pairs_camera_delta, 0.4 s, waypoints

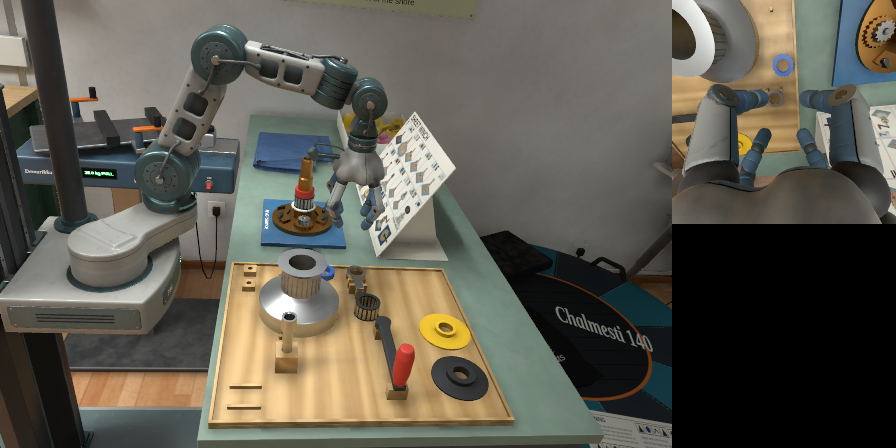R 36 -20 1109, -11 86 50, 71 -29 64, 62, tips 0 -41 158, 40 0 158, 0 40 157, -40 0 158. Base. Camera 1550, 10 -86 -50

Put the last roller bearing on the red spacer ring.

position x=+34 y=+157 z=-51 rotation rx=+0.2 ry=-4.7 rz=-2.9 grip=+1 index index_x=+0 index_y=+0 index_z=+0 middle middle_x=+0 middle_y=+1 middle_z=+0 ring ring_x=+0 ring_y=+0 ring_z=+0 | base forward=+0 left=+0 turn_left=+0.0
